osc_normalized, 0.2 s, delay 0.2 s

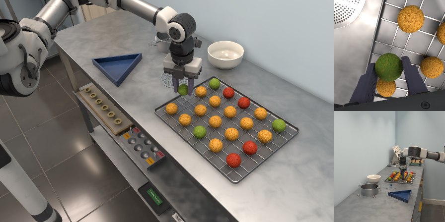R 653 -190 905, 1 0 -100, 35 -94 0, 38. Base. Camera 116 -661 1495, 50 52 -69, 68 -73 -6

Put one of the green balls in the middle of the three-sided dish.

[-0.013, 0.299, 0.020, 0.000, 0.000, 0.000, 0.38, 0.000, 0.000, 0.000]
